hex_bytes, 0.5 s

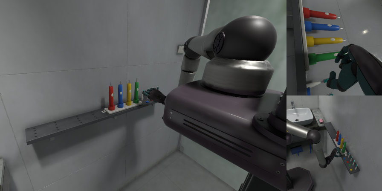R 38 342 873, -54 22 81, -73 -61 -32, 15, tips 17 25 106, 17 67 107, 6 43 73, -10 40 65, -22 39 59. Base. Camera 415, 2 37 93, 100 -6 0

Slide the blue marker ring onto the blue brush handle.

80C79885DABF82CB8DD4780080080080080080080080080080080081480F7FF7FF800800800
